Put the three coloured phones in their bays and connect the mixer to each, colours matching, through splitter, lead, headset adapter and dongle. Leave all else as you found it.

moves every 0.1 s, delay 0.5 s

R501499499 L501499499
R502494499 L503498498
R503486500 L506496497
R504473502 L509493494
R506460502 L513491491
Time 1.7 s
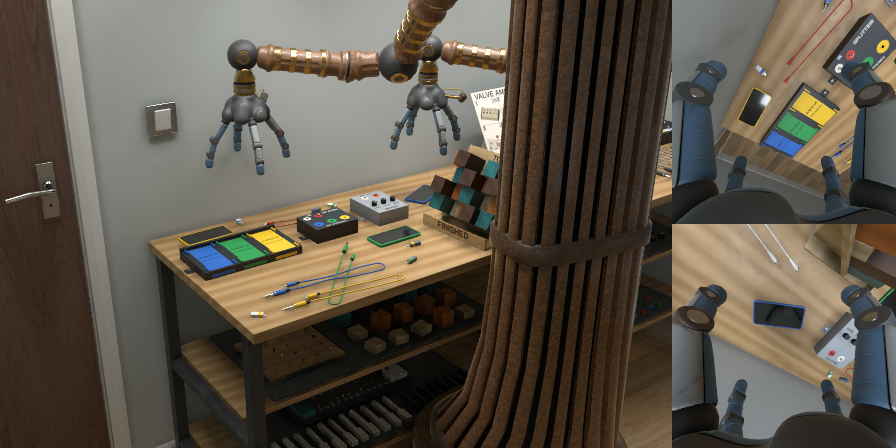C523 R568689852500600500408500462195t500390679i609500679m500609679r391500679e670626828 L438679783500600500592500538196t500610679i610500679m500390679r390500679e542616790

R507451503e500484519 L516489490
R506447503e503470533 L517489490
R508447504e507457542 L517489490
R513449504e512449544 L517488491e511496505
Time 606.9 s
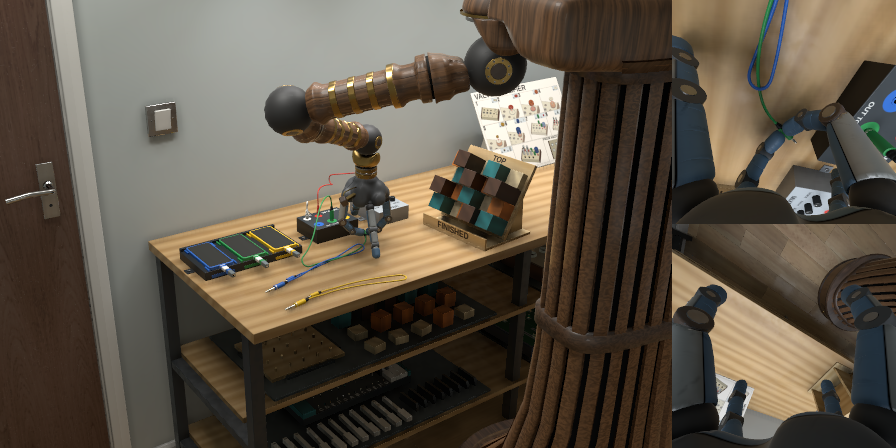C523 R721666810500600500407500462195t500390679i609500679m500609679r391500679e800606742 L519731767499600505402500481004t500511662i640500663m500488662r365500666e474619680

L497497455500491500500t500493495i501500499m501511492r505500503
L491499454500489500500r505500503
L486501454500488500500t500492494i501500500m501512491r505500503
L480502456500489500500i501500499m501513490r505500502
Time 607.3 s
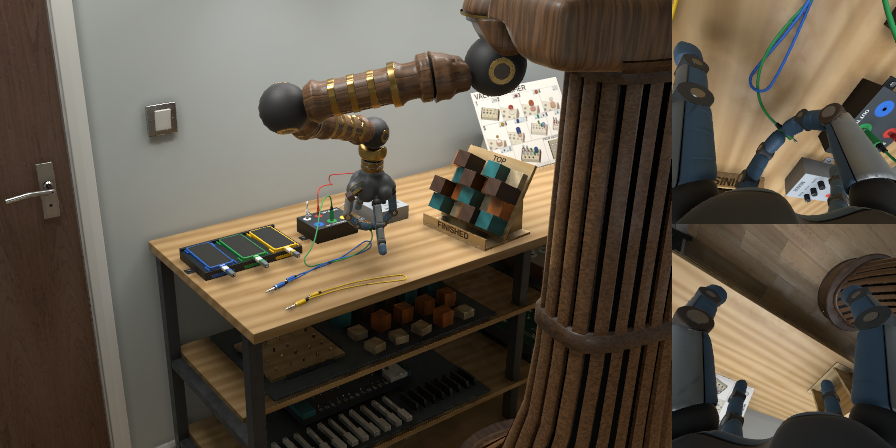C523 R721666810500600500407500462195t500390679i609500679m500609679r391500679e800606742 L522722755497600509403499478003t500511662i633500668m499488662r370500669e472614668

L474501460501491500500m502514490r505500502
L469501465500494500500t500491493i497500502m502514489r504500502
L464501468500495500500i494500504r503500502
L462501469500495500500
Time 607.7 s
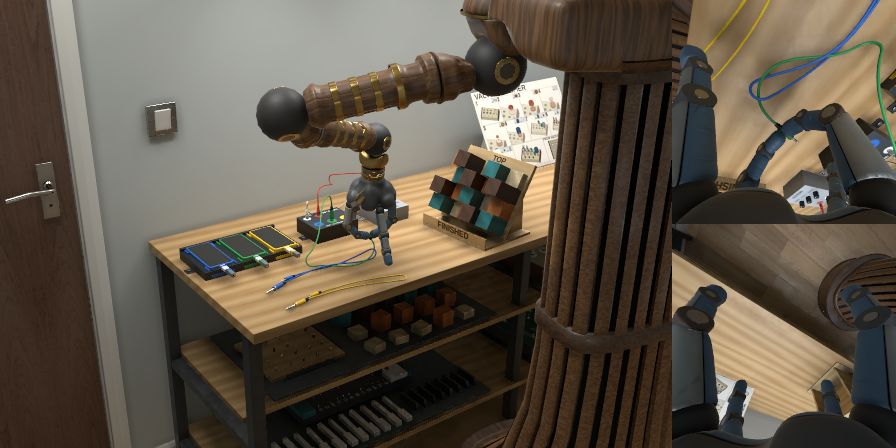C523 R721666810500600500407500462195t500390679i609500679m500609679r391500679e800606742 L519721735496599510407500464002t500510662i630500670m499488662r376500673e472612648

L462500470500496501500i497500502r502500501
L461499474500497501500
L461499478500497501500
L460498482
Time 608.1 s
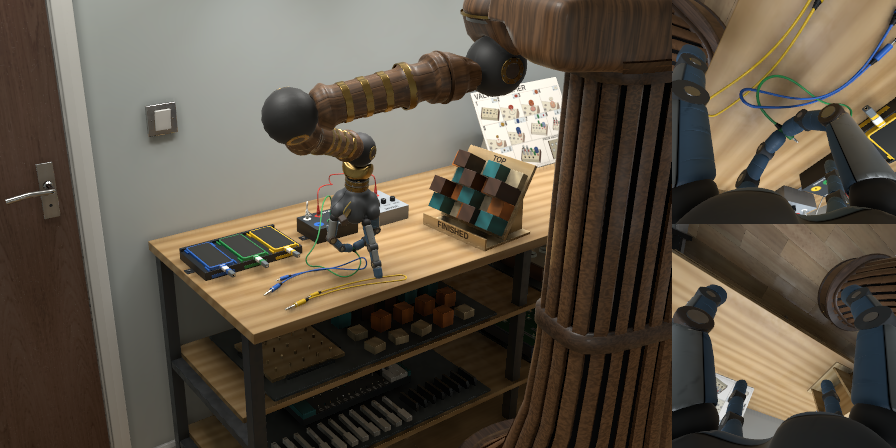C523 R721666810500600500407500462195t500390679i609500679m500609679r391500679e800606743 L507722719494599510412500452002t500510662i630500670m499489662r381500675e477607626

L460498486
L462498490501499500500
L464500494
L469503501500500501500
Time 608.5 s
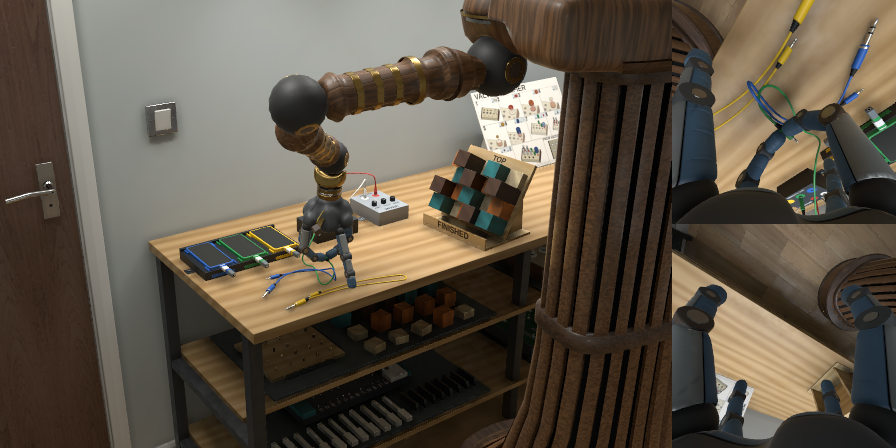C523 R721666810500600500407500462195t500390679i609500679m500609679r391500679e800606743 L489722707493599510415500447002t500510662i626500673m499489662r384500677e482598613

L475505507
L481507509
L487508508
L493507505
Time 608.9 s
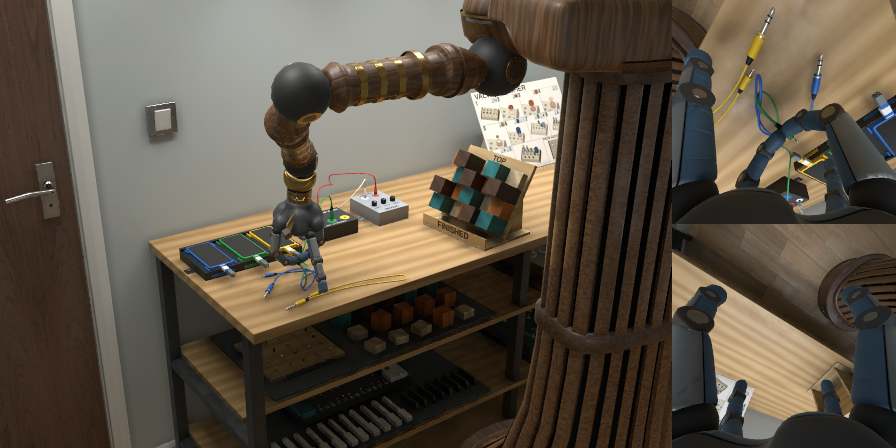C523 R721666810500600500407500462195t500390679i609500679m500609679r391500679e800606743 L472722701493599511416500446002t500510662i626500673m499489662r384500677e484592609

L498504503e497502506
L500502501
hold
hold
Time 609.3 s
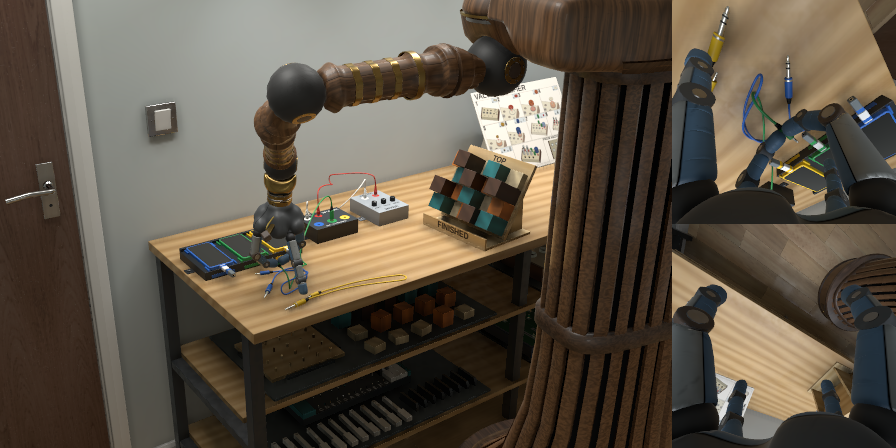C523 R721666810500600500407500462195t500390679i609500679m500609679r391500679e800606743 L461725705493599511416500446002t500510662i626500673m499489662r384500677e482593613

hold
hold
hold
hold
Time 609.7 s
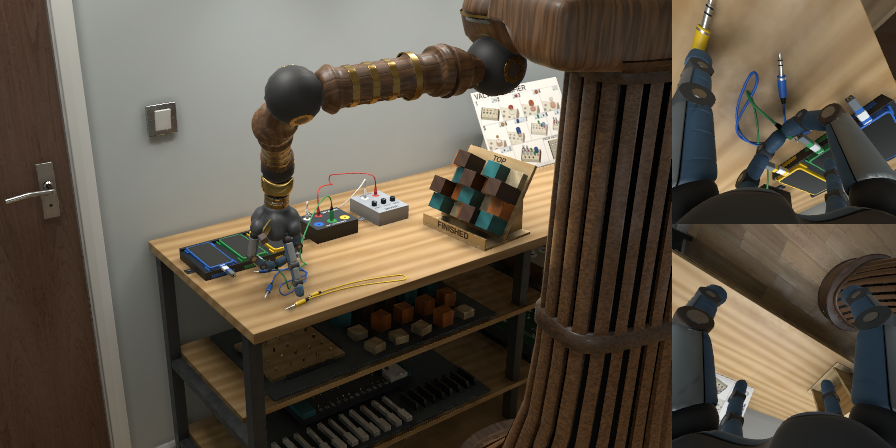C523 R721666810500600500407500462195t500390679i609500679m500609679r391500679e800605743 L460727706493599511416500446002t500510662i626500673m499489662r384500677e480594616

L501498500
hold
hold
hold
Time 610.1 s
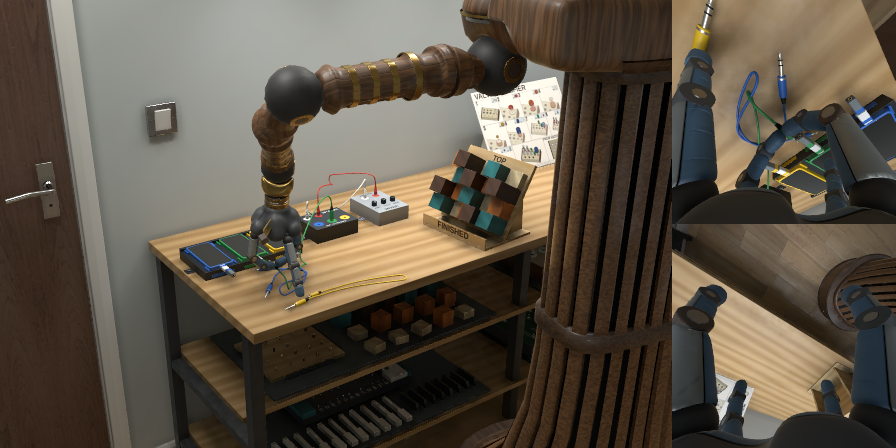C523 R721666810500600500407500462195t500390679i609500679m500609679r391500679e800606743 L460727706493599511416500446002t500510662i626500673m499489662r384500677e480594616

Li501500499m501514489r501500500
hold
Li500499500
Li497500501
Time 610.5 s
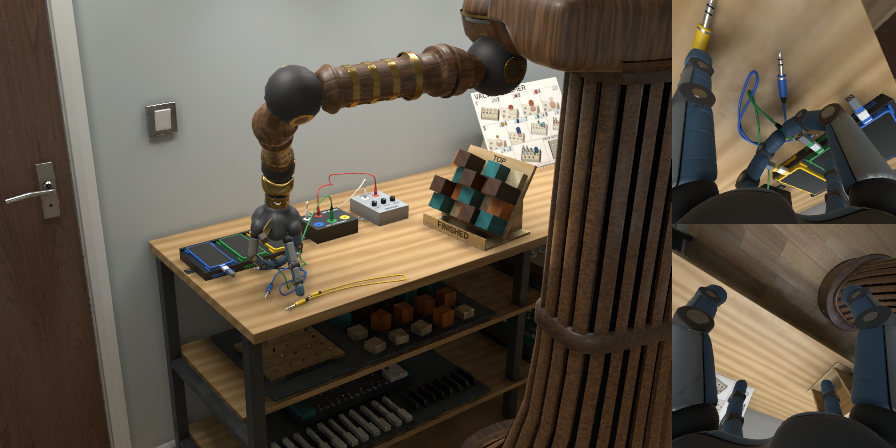C523 R721666810500600500407500462195t500390679i609500679m500609679r391500679e800606743 L460726706493599511416500446002t500510662i626500673m499489662r384500677e480594616

hold
hold
L500502499t500494495i495500502m501510492
L500505500t500495497i494500503m501508495
